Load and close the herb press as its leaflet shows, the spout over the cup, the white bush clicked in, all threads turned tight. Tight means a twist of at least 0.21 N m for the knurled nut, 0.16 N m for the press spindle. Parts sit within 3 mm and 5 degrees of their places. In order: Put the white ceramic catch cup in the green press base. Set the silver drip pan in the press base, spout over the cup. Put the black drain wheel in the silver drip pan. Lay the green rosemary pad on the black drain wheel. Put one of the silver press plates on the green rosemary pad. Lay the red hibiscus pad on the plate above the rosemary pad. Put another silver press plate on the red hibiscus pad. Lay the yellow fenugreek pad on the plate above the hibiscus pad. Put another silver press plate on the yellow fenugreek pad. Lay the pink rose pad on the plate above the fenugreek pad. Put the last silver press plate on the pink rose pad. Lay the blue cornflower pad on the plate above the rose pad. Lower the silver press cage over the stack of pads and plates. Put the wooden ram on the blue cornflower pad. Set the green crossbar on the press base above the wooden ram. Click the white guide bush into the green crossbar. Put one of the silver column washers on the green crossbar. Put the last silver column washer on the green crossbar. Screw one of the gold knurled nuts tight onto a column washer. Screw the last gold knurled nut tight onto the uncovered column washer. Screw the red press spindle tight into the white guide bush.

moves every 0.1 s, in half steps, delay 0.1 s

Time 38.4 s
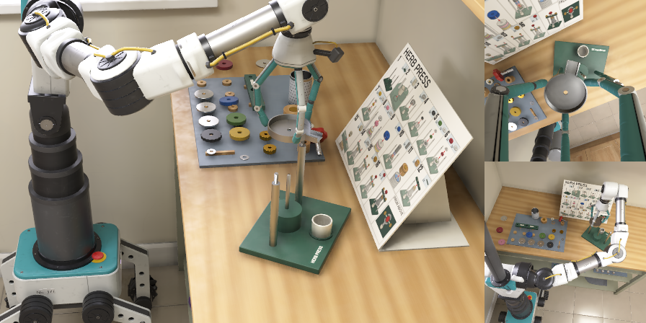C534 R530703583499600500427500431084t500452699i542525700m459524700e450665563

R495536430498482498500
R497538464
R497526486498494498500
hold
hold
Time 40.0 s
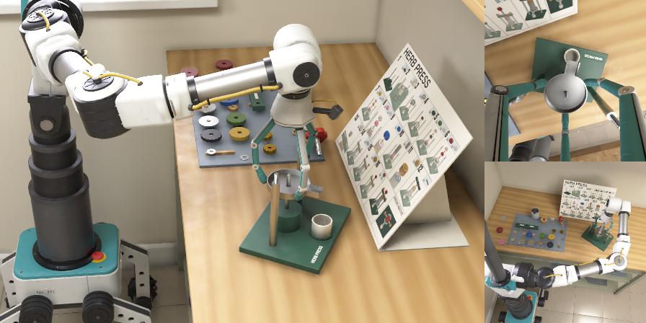C534 R530728574500600500434500425084t500452699i542525700m458524700e443674558

R496556502t500508500i489493499m511493499
R496536502t500503500i496498500m504498500
Rt500499500i501500500m499500500
R498506504t500499500i501501500m499501500
Rt500498500i501501500m498501500
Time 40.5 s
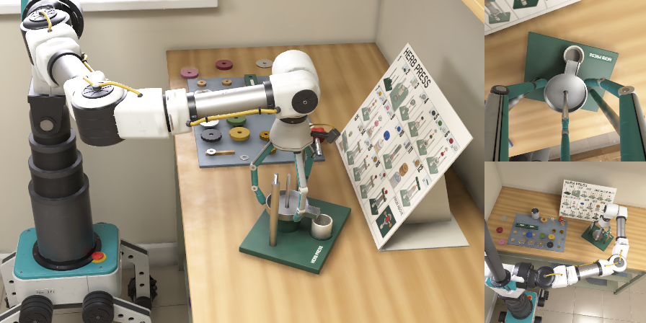C534 R530740574500600500434500425086t500451699i543525700m458525700e442677557

Rt500498500i502501500m498501500
Rt500495500i504502500m496502500
R498496502t500496500i503501500
hold
hold
hold
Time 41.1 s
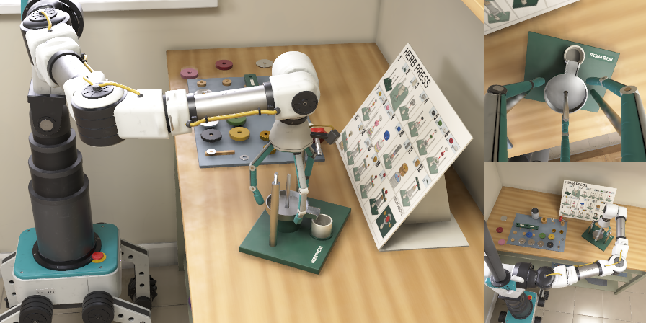C534 R530740574500600500434500425096t500446699i547527700m453527700e442677557

hold
R498494502
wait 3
R498472502
R498444502
R498408502
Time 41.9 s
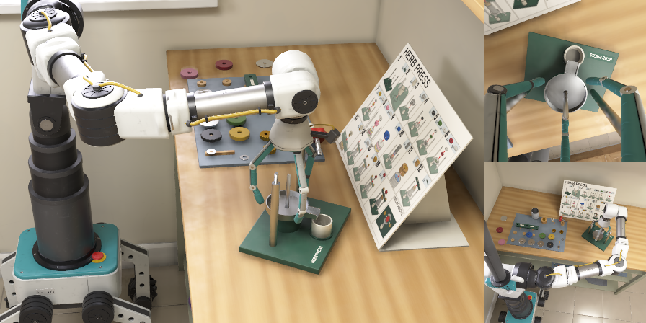C534 R530738574500600500434500425096t500446699i547527700m453527700e442676557

R496384502e520468511
R496366502e521458513
R494360506t500503500i498499500m502499500e525454519
R485370525500496500500t500509500i493496500m507496500e521458517
R474390551500492500500t500512500i490494500m510494500
